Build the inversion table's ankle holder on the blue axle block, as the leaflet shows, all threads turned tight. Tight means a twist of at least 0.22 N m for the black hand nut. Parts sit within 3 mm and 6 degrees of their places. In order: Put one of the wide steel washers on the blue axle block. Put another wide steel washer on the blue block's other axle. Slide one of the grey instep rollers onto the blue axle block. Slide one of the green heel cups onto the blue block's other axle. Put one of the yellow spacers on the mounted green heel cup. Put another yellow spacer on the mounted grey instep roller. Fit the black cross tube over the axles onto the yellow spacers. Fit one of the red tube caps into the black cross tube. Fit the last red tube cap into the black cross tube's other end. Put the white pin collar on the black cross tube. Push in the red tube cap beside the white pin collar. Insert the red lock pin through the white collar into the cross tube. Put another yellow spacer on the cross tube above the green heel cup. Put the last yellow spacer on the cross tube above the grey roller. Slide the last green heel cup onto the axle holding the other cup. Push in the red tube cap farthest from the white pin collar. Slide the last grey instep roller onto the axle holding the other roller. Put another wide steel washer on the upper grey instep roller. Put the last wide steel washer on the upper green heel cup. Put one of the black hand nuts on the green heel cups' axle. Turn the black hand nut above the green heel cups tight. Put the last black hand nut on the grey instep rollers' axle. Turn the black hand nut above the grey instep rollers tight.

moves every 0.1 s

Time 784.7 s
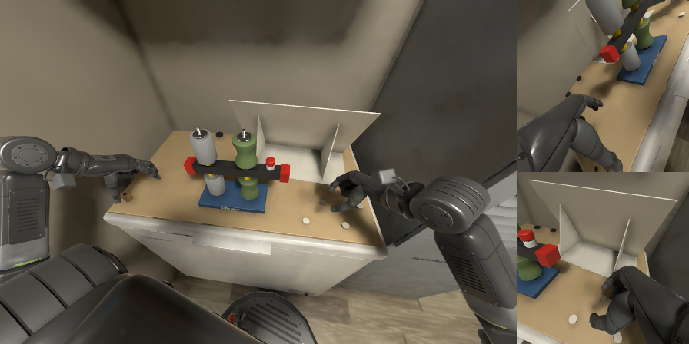C547 R548600317451587508515500599032t516515624i515579625m506543574r490540566l478539559e607606238 L406600329500600500438500422096t515512623i523394624m506394625r490460566l478461559e384603256 E523544

L503499517499495497500t500489501i500515501m500512500e491487504
L505499531498492495500t500488501i501512500m500512500e488482512
L507499543497489493500t500487500i501510500m500512500
L509498551497486492500t500488500i500512500m500512500
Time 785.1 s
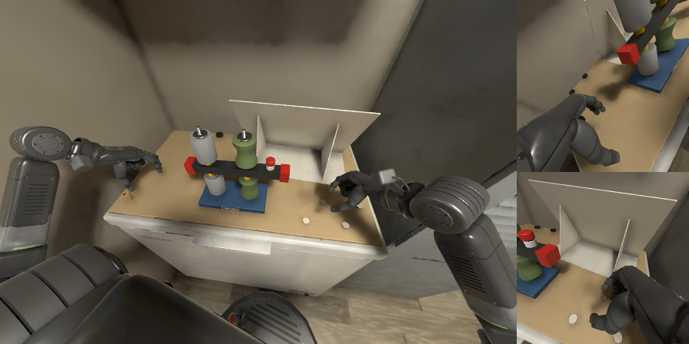C547 R548600317451587508515499599032t516515624i515579625m506543574r490540566l478539559e607606238 L408600341507600497447501415075t515499624i524411625m506407625r490460566l478461559e380596262 E523544

L511497555497485491500t500487500i500512500m500512500e499486538
L513495556496485491500t500494500i500504500m500511500
L515492555496485491500t500496500i500503500m500505500
L517489552496486492500t500497500m500503500
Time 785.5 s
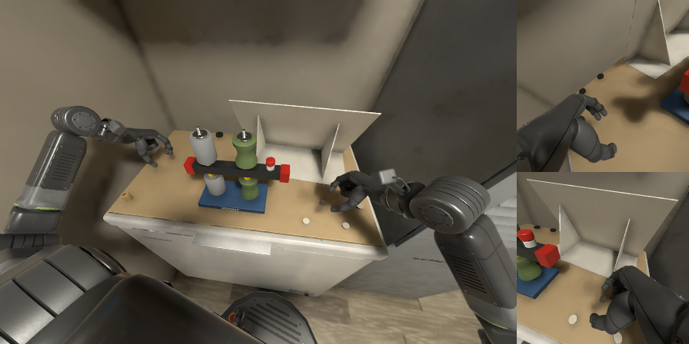C547 R548600317451587508515500599032t516515624i515579625m506543574r490540566l478539559e607606238 L413598363521598493466500406052t515488624i524420626m506421626r490460566l478461559e379587278 E523544

L518487547497488493500t500496500
L518487541497489495500i500502500m500503500
L514489533498491498500i500501500m500501500e501464524
L510491525498493500500e505476521
